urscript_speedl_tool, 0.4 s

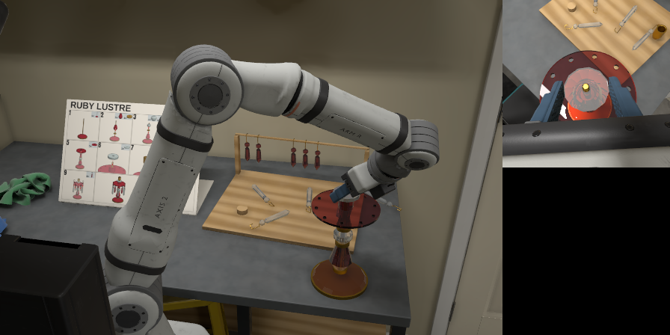R 189 545 870, -37 75 55, 83 -1 56, 56. Camera 1607, -1 49 87, 100 2 0

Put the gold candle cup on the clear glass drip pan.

speedl(in_tool([0.003, 0.001, -0.003, 0.00, 0.00, 0.00]), a=5)
rq_move(93)
